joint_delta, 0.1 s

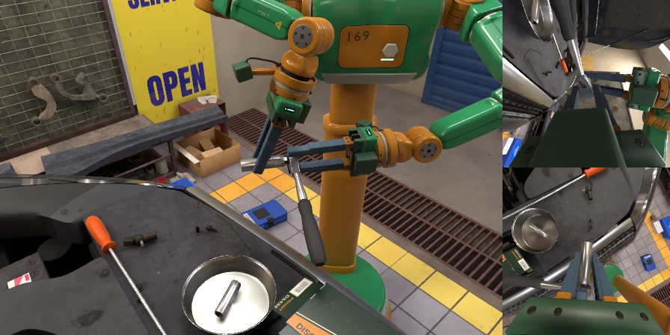R joints 116 33 -116 98 96 -93 -43, 391 -213 1000, 6 -37 -93, -98 -20 2, 20. L joints 67 22 -105 91 -120 -20 -78, 379 -151 998, 21 -98 -3, 12 -1 99, 27. Torso joints 820. Camera 941 -138 1372, -81 -13 -57, -12 99 -5

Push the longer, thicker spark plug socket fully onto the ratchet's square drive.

R503492497512492498504480 L500500500501498499498490
